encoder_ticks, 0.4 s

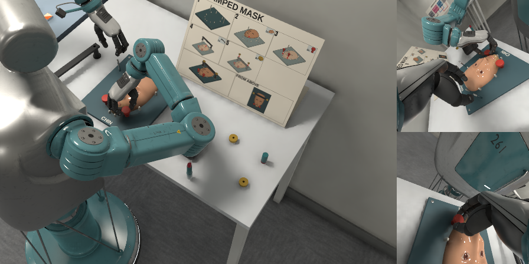R joints 69 18 -72 104 101 -98 -78, 312 -29 49, 0 0 -100, -96 27 0, 18, tips 16 30 124, 23 64 126, 6 61 125. L joints 121 56 -116 126 103 -40 -12, 400 131 133, 0 0 -100, -26 97 0, 38, tips 15 -20 125, 24 -73 125, 6 -73 125. Torso joints 279. Base. Camera -86 -738 1154, 38 38 -84, 72 -70 2
2837,2247,1230,3227,3203,928,1155,18,16,30,124,23,64,126,6,61,125,3421,2682,731,3483,3224,1588,1913,38,15,-20,125,24,-73,125,6,-73,125,279,0,0,2048

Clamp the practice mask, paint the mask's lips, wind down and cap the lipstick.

2823,2250,1221,3217,3186,935,1137,3,19,56,114,21,48,120,6,50,120,3420,2681,731,3482,3225,1587,1912,38,15,-20,125,23,-74,126,6,-73,125,278,0,0,2048
